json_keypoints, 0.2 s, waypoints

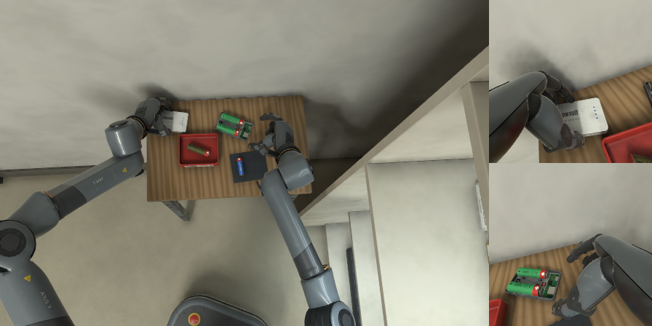R 748 102 38, 1 65 -76, 99 -12 -9, 47, tips 17 3 124, 27 89 125, 6 44 75, -13 40 66. L 698 359 20, 14 -35 -93, -89 -46 4, 32, tips 14 -13 123, 26 -78 125, 6 -44 64, -13 -42 57. Base. Camera 384 31 1176, 23 7 -97, 35 -94 2
{"right": {"points": [746.8, 24.1, 129.1, 715.1, 106.1, 40.9, 781.1, 98.1, 35.0], "thumb": [16.7, 3.4, 123.6], "index": [27.5, 89.5, 124.8], "middle": [5.6, 43.9, 75.0], "ring": [-13.1, 40.3, 66.4]}, "left": {"points": [681.4, 401.4, 130.9, 674.6, 347.4, 20.8, 720.7, 371.4, 18.5], "thumb": [13.5, -12.5, 123.3], "index": [26.4, -78.5, 124.6], "middle": [5.6, -43.7, 64.3], "ring": [-13.4, -41.6, 57.3]}, "base": [0.0, 0.0, 0.000]}

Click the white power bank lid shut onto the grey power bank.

{"right": {"points": [746.5, 23.8, 129.5, 714.8, 105.9, 41.3, 780.9, 97.8, 35.4], "thumb": [16.5, 2.8, 123.7], "index": [27.7, 89.3, 124.8], "middle": [5.6, 43.9, 74.4], "ring": [-13.2, 40.3, 66.1]}, "left": {"points": [684.1, 393.6, 148.1, 684.1, 343.1, 37.6, 717.1, 360.2, 36.0], "thumb": [22.9, -58.4, 108.2], "index": [22.4, -33.2, 105.6], "middle": [5.6, -44.7, 63.6], "ring": [-13.4, -42.5, 56.4]}, "base": [0.3, 0.0, 0.000]}
